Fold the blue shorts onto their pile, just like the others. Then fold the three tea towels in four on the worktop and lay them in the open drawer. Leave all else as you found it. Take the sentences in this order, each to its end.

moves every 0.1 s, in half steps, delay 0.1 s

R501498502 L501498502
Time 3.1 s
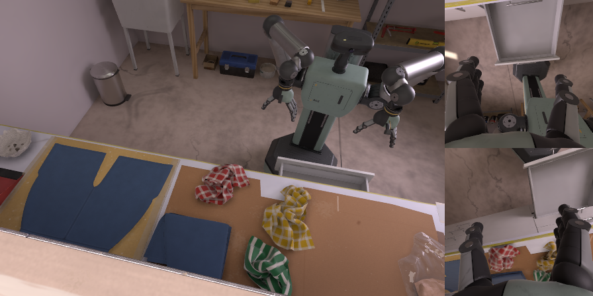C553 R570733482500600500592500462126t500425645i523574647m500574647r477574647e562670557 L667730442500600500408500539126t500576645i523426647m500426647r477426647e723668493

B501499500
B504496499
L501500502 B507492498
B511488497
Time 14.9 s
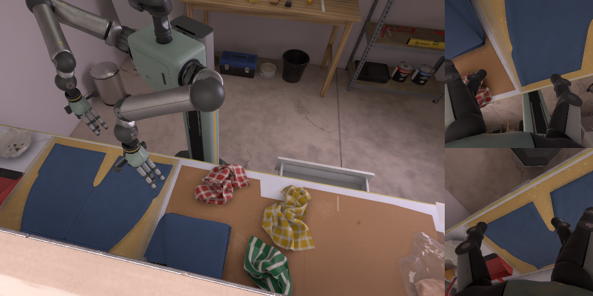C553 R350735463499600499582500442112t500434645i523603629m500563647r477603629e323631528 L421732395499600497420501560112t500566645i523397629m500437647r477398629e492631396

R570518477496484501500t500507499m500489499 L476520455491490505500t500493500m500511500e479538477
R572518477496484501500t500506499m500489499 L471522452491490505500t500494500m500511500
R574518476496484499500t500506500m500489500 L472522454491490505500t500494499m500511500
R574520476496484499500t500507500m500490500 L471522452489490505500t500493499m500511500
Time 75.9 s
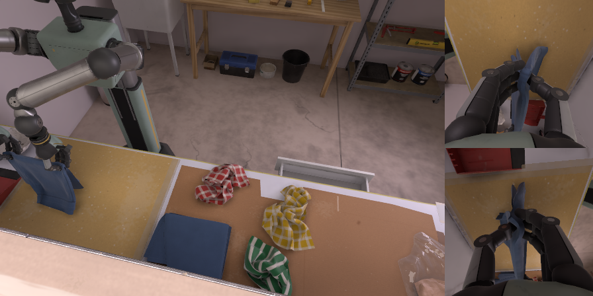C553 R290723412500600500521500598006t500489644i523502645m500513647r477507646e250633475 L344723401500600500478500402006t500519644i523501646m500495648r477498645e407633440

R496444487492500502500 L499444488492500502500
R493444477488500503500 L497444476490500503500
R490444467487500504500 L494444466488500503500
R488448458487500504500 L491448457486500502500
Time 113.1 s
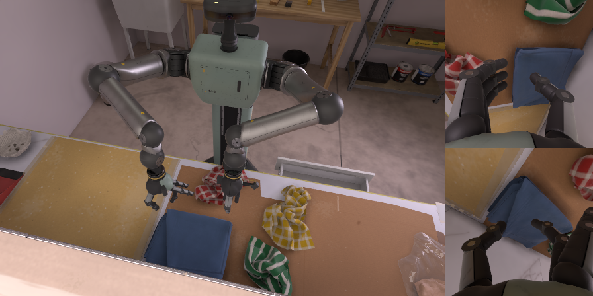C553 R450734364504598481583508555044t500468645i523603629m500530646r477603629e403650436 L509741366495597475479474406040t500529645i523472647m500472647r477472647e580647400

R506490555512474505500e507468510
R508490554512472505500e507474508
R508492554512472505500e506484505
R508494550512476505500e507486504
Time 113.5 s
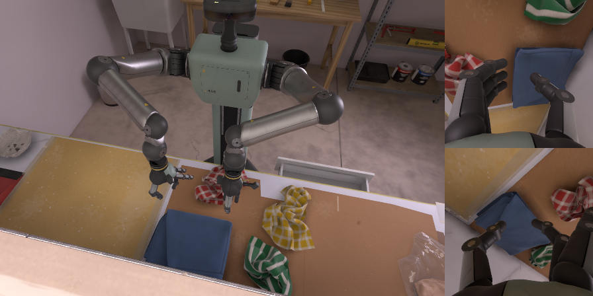C553 R451732376503599490570505572044t500468645i523603629m500530646r477603629e403644439 L509741366495597475479474406040t500529645i523472647m500472647r477472647e580647400

R509496543509480504500e512480505
R509496537509482504500e516474504
R507496531507484504500e513480502
R505498524505488503500
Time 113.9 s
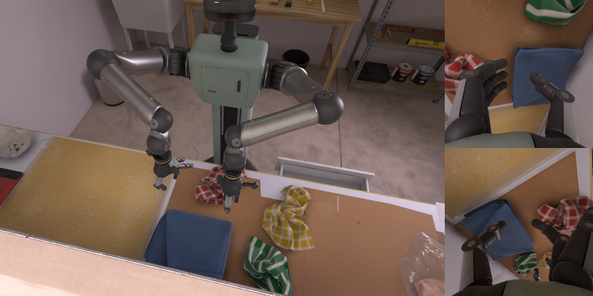C553 R452731385501600498558502582044t500468645i523603629m500530646r477603629e404639441 L509741366495597475479474406040t500529645i523472647m500472647r477472647e580647400

R503498518504492501500
hold
hold
hold
hold
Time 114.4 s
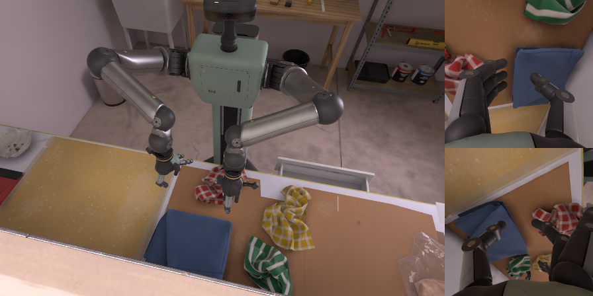C553 R453731388500600500554500584044t500468645i523603629m500530646r477603629e405638442 L509741366495597475479474406040t500529645i523472647m500472647r477472647e580647400

hold
hold
R502500501
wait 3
Lt500503501i500496501m500498500r500496501
Lt500514504i500483502m500487503r500483502
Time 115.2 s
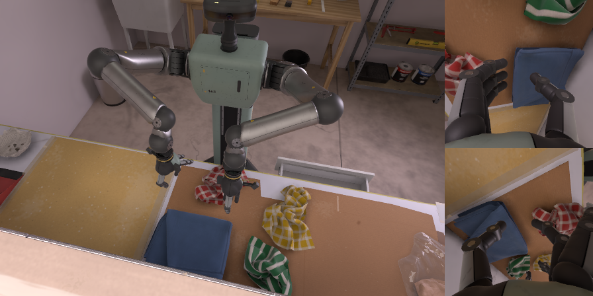C553 R453731387500600500554500584044t500468645i523603629m500530646r477603629e405638441 L509741366495597475479474406040t500529645i523472647m500472647r477472647e580647400

Lt500526504i500457500m500470503r500457500
Lt500538501i500435485m500462500r500438487
Lt500533498i500445481m500467497r500445481
Lt500522496m500480496r500472486
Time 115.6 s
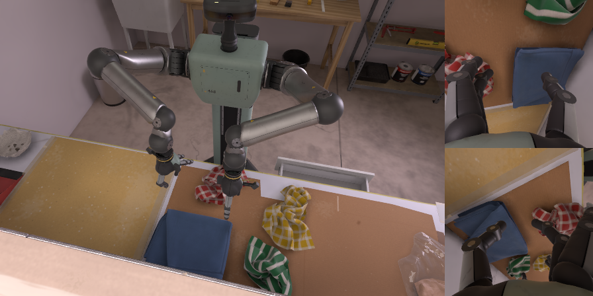C553 R453731387500600500554500584044t500468645i523603629m500530646r477603629e405638441 L509741366495597475479474406100t500557650i523420643m500440650r477421644e580647400

Lt500514496i500486490r500487491
Lr500493494
Lt500504498
R501498504500498500500t500503500m500497500 L501498504500498500500t500498499m500503500r500498498
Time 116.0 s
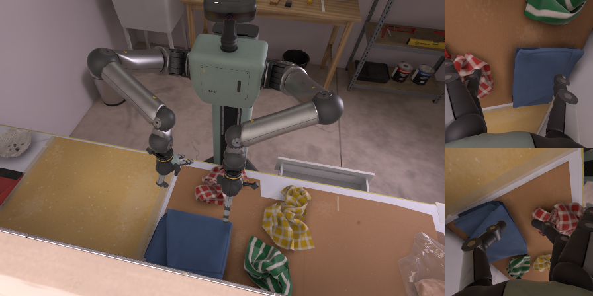C553 R453731387500600500554500584044t500468645i523603629m500530646r477603629e405638441 L509741366495597475479474406126t500575646i523397629m500426647r477398630e580647400

R504498505500494500500m500495499 L504498505501494502500t500493500m500507500
R506498505500490500500t500511498i500497502m500484496r500497502 L505498509501490502500t500491500m500509500
R508500506500486500500t500502500i500499500m500499500r500499500 L507498510502488501500t500490499m500510499
R508500506500484500500t500506499i500499500m500493499r500499500 L508498514502484501500t500491499m500510499
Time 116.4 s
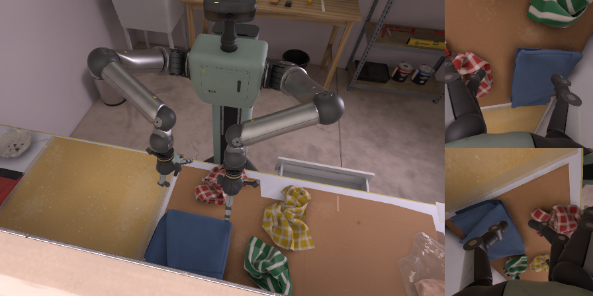C553 R454731388500600500547500588028t500475644i523600631m500520644r477600631e406638441 L510741367495597475486475404112t500566646i523397629m500436647r477400631e581647400

R509500508500480500500t500498501i500502498m500506502r500502498 L509498518502480501500t500492500m500511500
R511502509500474500500i500501499 L510498520502476501500t500494500m500511500
R513504509500472500500i500501500r500501500 L513496521503472503500t500494500m500511500e499492502
R515506508500470500500i500501500r500501500 L513496523505470503500t500493500m500511500e498480507
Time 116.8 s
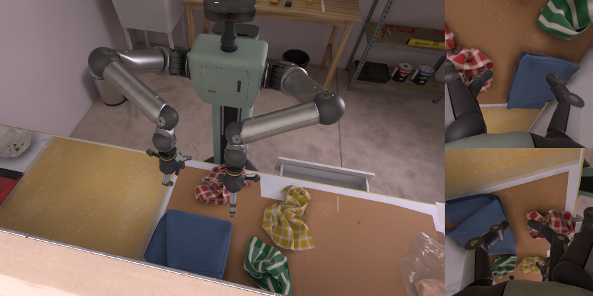C553 R456732389500600500533500594033t500474645i523602629m500525646r477602629e407637441 L511741370498597476501476403093t500559645i523397629m500448647r477400631e582647400

R515508510500468500500 L513496523505470503500t500492499m500511500e498482507
R515508510499468498500 L514498525505470503500t500492499m500512500e503494503
R515508508499468498500 L513496523505470503500t500491500m500512500e507500502
R514510506498468501500 L515496523505470503500t500491500m500512500e505496503
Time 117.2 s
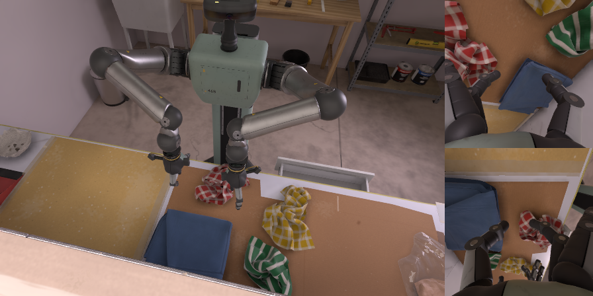C553 R459734391500600500510500600035t500473645i523603629m500526646r477603629e408637440 L514741375500598480524480405071t500550645i523397629m500462647r477400631e582644402

R515510508498468501500 L515496523505470503500t500491500m500511500e502484508
R515510510500470500500 L514496525503468503500t500491500m500505500e502484508
R515512510500468500500 L514498525505468503500t500491500m500504500e506494505
R517514508500468500500 L513498523505470503500t500490500
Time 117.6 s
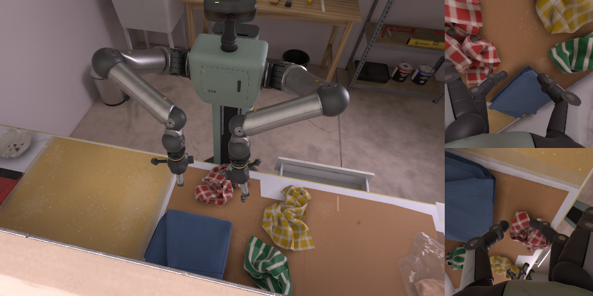C553 R462737392500600500485500599035t500473645i523603629m500526646r477603629e410636439 L518740380502599483546484413051t500541645i523397629m500472647r477400631e583642403

R516514506500468500500 L513498523505470503500t500489500
R514514506500470500500 L514496525505470503500t500497500m500506499r500498498
R515514508500468500500e514498492 L516496525505470503500t500491498i500503502m500517495r500501500e512498505
R515514508500468500500e516498491 L514496525505470503500t500498500i500501500m500499500r500498498e509486510
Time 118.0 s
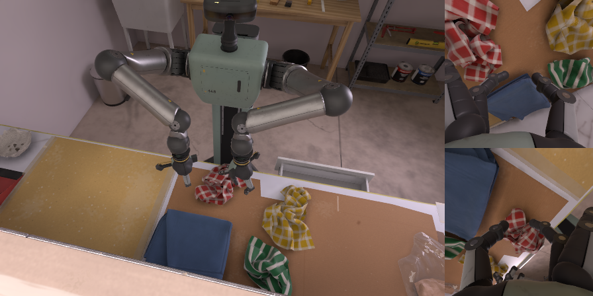C553 R466740393500600500462500592035t500473645i523603629m500526646r477603629e413637437 L521740385503599488566488425038t500532645i523397629m500476646r477400631e586642404

R517514508499468498500e514502490 L514496525505470503500t500497500m500498501e507486510
R517518508499468498500 L513496523503470503500t500498500i500498498m500491502e512494507
R514520506500470500500 L513498523505470503500t500498500
R514522506500470500500 L513498523505470503500i500499500r500496496
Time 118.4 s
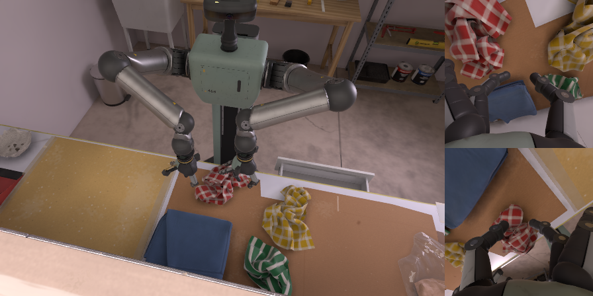C553 R470744394500600500440500580035t500473645i523603629m500526646r477603629e416637436 L524739390503600491581492442035t500529645i523398629m500476646r477401632e589639406

R516524506500468500500 L515498523505468503500
R516526506500468500500 L513496523505470503500r500497498
R516526506500470500500 L514496525505470503500
R514526506500472500500 L513498523503472503500r500497497
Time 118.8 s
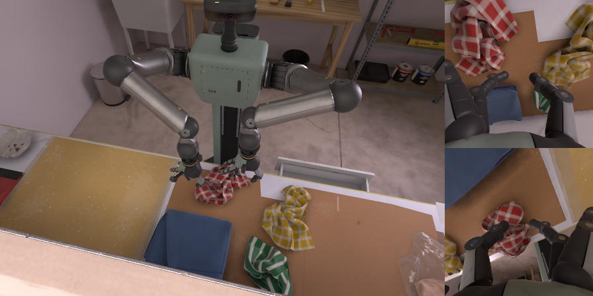C553 R473751395500600500421500561035t500473645i523603629m500526646r477603629e420639432 L527739395502600497594497465036t500528645i523397629m500474646r477399631e594641407

R514524506499474498500 L512498519503474503500
R512522505499478498500 L509498518503478503500
R507518504498482501500 L506498515502482501500
R505514503498484501500 L506498513502488501500e503500503
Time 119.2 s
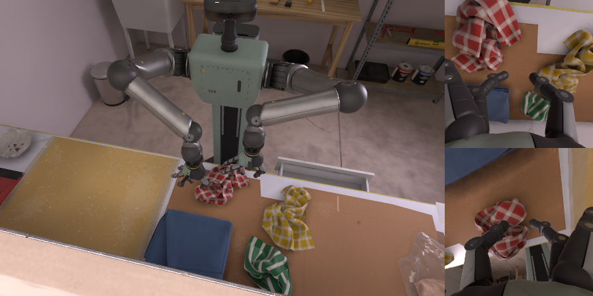C553 R476755395500600500412500548035t500473645i523603629m500526646r477603629e422641430 L529739399501600499598499481036t500528645i523398629m500474646r477398629e598643408

R506510505500488500500 L503496510502490501500e507496504
R503506503500494500500 L502496508
L501498504500498500500
hold
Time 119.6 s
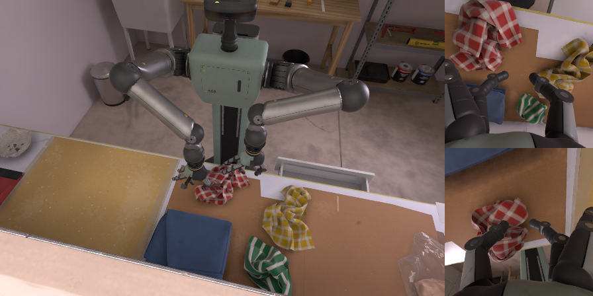C553 R477758396500600500409500541035t500473645i523603629m500526646r477603629e424642429 L530739400500600500599500487036t500528645i523398629m500474646r477397629e600642409

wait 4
R499498502
hold
hold
R491494505499502498500t500496500m500503500 L499500504t500497500m500503500
R481490508501506496500t500493500m500507500 L499502504502504501500t500498500
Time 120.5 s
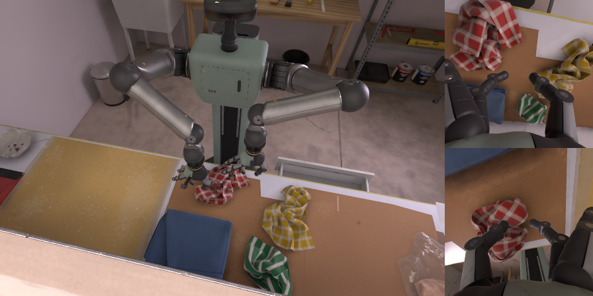C553 R477758396500600500409500542035t500473645i523603629m500526646r477603629e424642429 L530739400500600500599500487036t500528645i523398629m500474646r477397629e600642409

R474488510500510494500t500493500 L499504502503506503500t500491498i500502502m500514496r500504503
R468486511500512494500 L499504502503508503500t500498500i500500499m500501500r500499500
R460480514500516492500 L499506502504510505500t500497499i500500499m500504499r500499500
R455476515499518490500e440492538 L497508503504512507500t500490497i500502501m500513496r500503503
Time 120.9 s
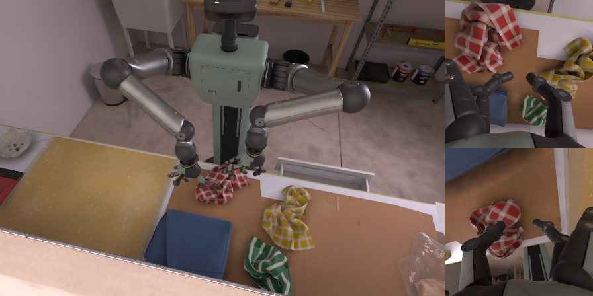C553 R471755397505600500413504549048t500466645i523603629m500532646r477603629e416642432 L530740400498600502598503482024t500523644i523399631m500481645r477398630e601644409

R449474517500520487500e428500546 L499510502504514507500t500500501i500497498m500500501r500501500
R443474519500524487500e415520550 L499512502504516507500i500498498m500494502r500499499
R441474519500526487500e414526556 L498512501507516508500t500505502i500497498
R441474519502526487500e424518562 L498512501507518508500i500496496
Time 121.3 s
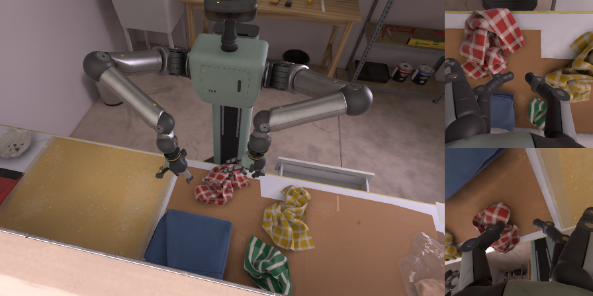C553 R459749401514599498423512563049t500466645i523603629m500533646r477603629e400642443 L530743400492599507595509471021t500521644i523402633m500482646r477401632e604646409

R447476518502526485500 L499514502505518509500i500496496
R453478516500526485500e434528565 L499512502505518509500i500496497
R455482517504524484500e440540559 L501512502507518508500
R456484515506522484500e451538554 L499514502507518508500
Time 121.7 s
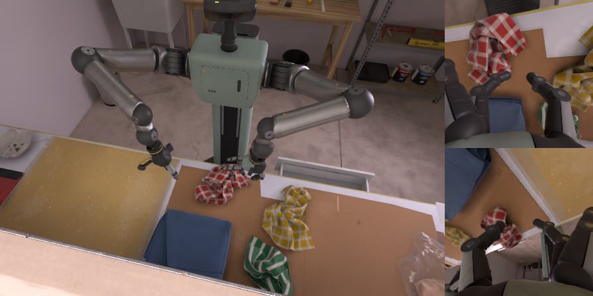C553 R447744405526596495441520578049t500466645i523603629m500533646r477603629e380650461 L529746400487598514589518457027t500523645i523397629m500479646r477399630e607651409

R458486512507520481500e459532554 L499514502507516508500
R462486511510518478500 L500512500507516508500
R462486513510518478500 L501514502507518508500
R462486513510518478500 L501514502505518509500
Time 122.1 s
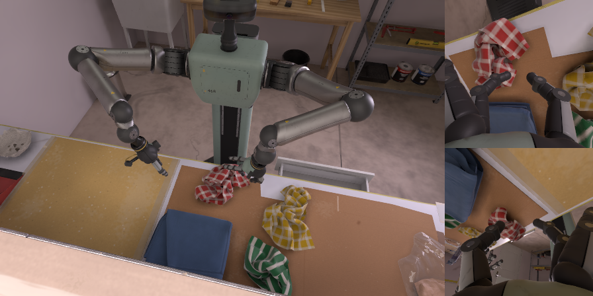C553 R439741407539592496455522586049t500466645i523603629m500533646r477603629e373655471 L529749400483597520582525448027t500523645i523397629m500479646r477399630e608653408

R464486513510518478500 L501512502505518509500
R464488513510518478500e477540542 L501512502507518508500
R464490513510518478500 L499514502507518508500
R466490512509518481500 L498514501507516508500
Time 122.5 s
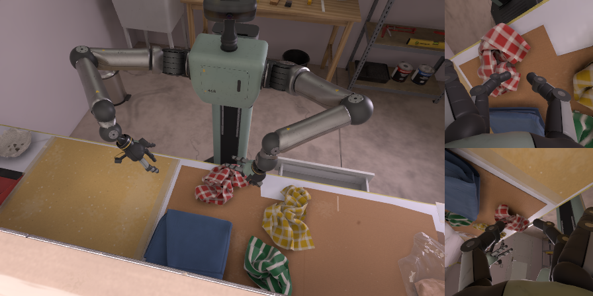C553 R431739409553585497471522593049t500466645i523603629m500533646r477603629e367662482 L529752401480594527572533439027t500523645i523397629m500479646r477399630e609656408

R470488511509520481500 L500512500507516508500
R470490511510520478500 L501512502505518509500
R472490510510518478500 L501514502505518509500
R474492512510518478500 L501514502507518508500
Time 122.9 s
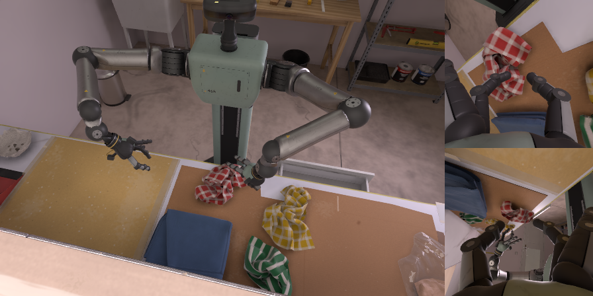C553 R423736411565575494488518598049t500466645i523603629m500533646r477603629e365668490 L528755401478591534561540432027t500523645i523397629m500479646r477399630e608659406

R476494509510518478500 L501514502507518508500
R478494509508518479500 L500514500507518508500e482504489
R482494509508518479500 L500514500506516507500e482500489
R484494509509516481500 L501512502504516507500
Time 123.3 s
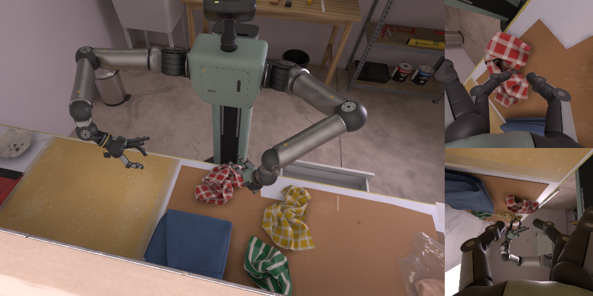C553 R418735413576564489504511599049t500466645i523603629m500533646r477603629e363673497 L528758400478588542549547427027t500523645i523397629m500479646r477399630e605660404

R488496508508514483500 L501510502504514507500
R492498507508514483500 L501508502504512507500
R493498504506512486500 L501508502504510505500
R495498504505510490500 L501506502504510505500
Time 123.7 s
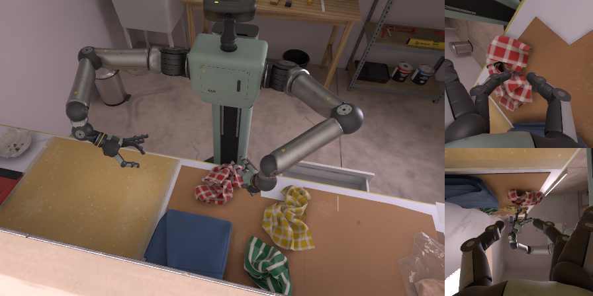C553 R415734414583554484517504599049t500466645i523603629m500533646r477603629e363677503 L527761401478585547538552424027t500523645i523397629m500479646r477399630e602662403

R499498504504508493500 L502504501503508503500
R501498504502504493500 L502504501501504502500
L502502501501502502500
hold
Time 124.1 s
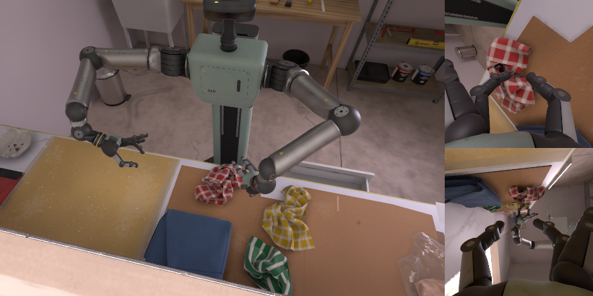C553 R414734414585550482521500598049t500466645i523603629m500533646r477603629e363678505 L527762401479584550533554423027t500523645i523397629m500479646r477399630e600662401

R502498501
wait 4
R504498501
hold
hold
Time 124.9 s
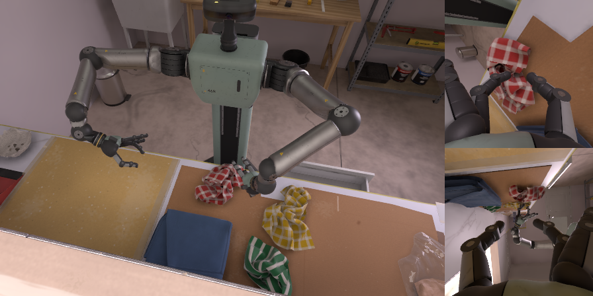C553 R414734414585550482521500598049t500466645i523603629m500533646r477603629e363678505 L527762401478584550533554423027t500523645i523397629m500479646r477399630e600662401

hold
L501506502
L497514505
R502498501500502500500 L495520506
L496524507
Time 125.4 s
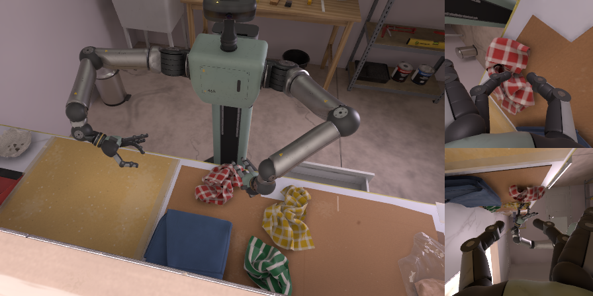C553 R414734414585550482521500598049t500466645i523603629m500533646r477603629e363678505 L527763401478584550533555423027t500523645i523397629m500479646r477399630e599663401

R503498503 L495526510
L495524512
L496522514
L494520514
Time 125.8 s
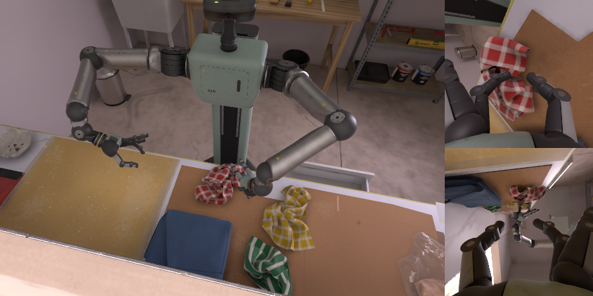C553 R415734414585550481522500598049t500466645i523603629m500533646r477603629e363678506 L525769403479584550533555423027t500523645i523397629m500479646r477399630e598667400

L496516514
L500512513
L500506508
hold
